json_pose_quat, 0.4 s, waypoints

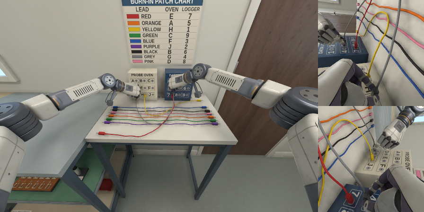R 752 -88 104, 70 3 -71, -4 100 0, 1, tips 16 35 125, 16 58 126, 7 45 63, -10 43 57, -22 41 52. L 754 147 54, 71 -5 -71, 7 100 0, 2, tips 15 -35 124, 16 -57 125, 7 -45 63, -10 -43 56, -22 -41 51. Base. Head 0 34. Camera 139 0 399, 83 0 -56, 0 -100 0
{"right": {"position": [0.752, -0.088, 0.104], "rotation": [0.381, -0.019, 0.924, 0.006], "gripper": 0.001, "thumb": [0.016, 0.035, 0.125], "index": [0.016, 0.058, 0.126], "middle": [0.007, 0.045, 0.063], "ring": [-0.010, 0.043, 0.057], "little": [-0.022, 0.041, 0.052]}, "left": {"position": [0.754, 0.147, 0.054], "rotation": [0.382, 0.033, 0.923, -0.012], "gripper": 0.002, "thumb": [0.015, -0.035, 0.124], "index": [0.016, -0.057, 0.125], "middle": [0.007, -0.045, 0.063], "ring": [-0.010, -0.043, 0.056], "little": [-0.022, -0.041, 0.051]}, "base": [0.000, 0.000, 0.000], "head": [0.001, 0.599]}

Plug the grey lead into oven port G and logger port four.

{"right": {"position": [0.759, -0.088, 0.104], "gripper": 0.000, "thumb": [0.016, 0.042, 0.122], "index": [0.016, 0.051, 0.123], "ring": [-0.011, 0.043, 0.056], "little": [-0.022, 0.042, 0.051]}, "left": {"position": [0.761, 0.147, 0.055], "gripper": 0.000, "thumb": [0.016, -0.041, 0.122], "index": [0.017, -0.051, 0.123], "ring": [-0.010, -0.042, 0.056], "little": [-0.021, -0.041, 0.052]}, "head": [-0.001, 0.600]}
